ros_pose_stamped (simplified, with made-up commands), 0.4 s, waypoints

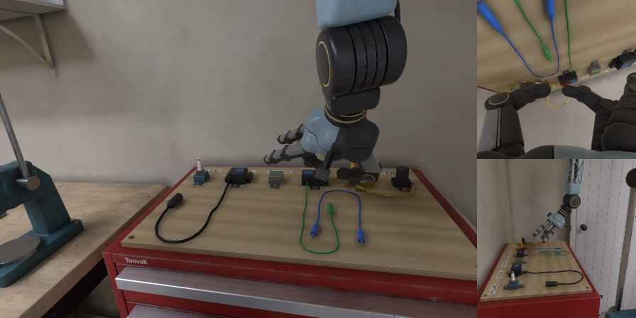R 385 -565 87, 58 -18 -79, 60 75 27, 19, tips 0 -23 158, 30 125 157, 0 20 160, -30 122 160. Camera -116 -314 315, 94 -12 -33, -16 -98 -9
pose: {position: {x: 0.3846, y: -0.5648, z: 0.0872}, orientation: {x: 0.354, y: 0.878, z: 0.025, w: 0.321}}
gripper: {position: 0.0193}
thumb: {thumb_x: 0.0000, thumb_y: -0.0226, thumb_z: 0.1577}
index: {index_x: 0.0303, index_y: 0.1246, index_z: 0.1569}
middle: {middle_x: 0.0000, middle_y: 0.0200, middle_z: 0.1600}
ring: {ring_x: -0.0303, ring_y: 0.1217, ring_z: 0.1597}

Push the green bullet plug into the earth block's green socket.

pose: {position: {x: 0.3799, y: -0.5597, z: 0.0703}, orientation: {x: 0.207, y: 0.912, z: -0.001, w: 0.354}}
gripper: {position: 0.0189}
thumb: {thumb_x: 0.0000, thumb_y: -0.0222, thumb_z: 0.1574}
index: {index_x: 0.0303, index_y: 0.1243, index_z: 0.1572}
middle: {middle_x: 0.0000, middle_y: 0.0196, middle_z: 0.1601}
ring: {ring_x: -0.0303, ring_y: 0.1255, ring_z: 0.1559}
